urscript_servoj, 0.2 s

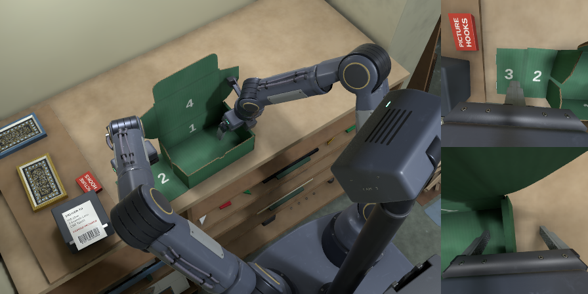R joints -16 39 1 98 -39 38 44, 528 -87 16, 29 3 -96, 2 -100 -2, 108. L joints 13 30 18 90 -32 66 19, 497 249 69, 0 0 -100, 2 -100 0, 0. Torso joints 424. Base. Camera -183 433 1239, 46 -30 -83, -55 -83 -1
servoj([-0.2869, 0.6832, 0.0229, 1.7182, -0.6854, 0.6591, 0.7653]) # right
rq_move(5) # right
servoj([0.2243, 0.5251, 0.3227, 1.5690, -0.5587, 1.1524, 0.3310]) # left
rq_move(255) # left
set_torso([0.424])
set_base([0.000, 0.000, 0.0000])

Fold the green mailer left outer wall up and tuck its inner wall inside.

servoj([-0.2971, 0.7316, 0.0014, 1.7208, -0.7026, 0.6435, 0.7898]) # right
rq_move(0) # right
servoj([0.3018, 0.5462, 0.2909, 1.5784, -0.5703, 1.0852, 0.2510]) # left
rq_move(254) # left
set_torso([0.423])
set_base([0.000, 0.000, -0.0001])
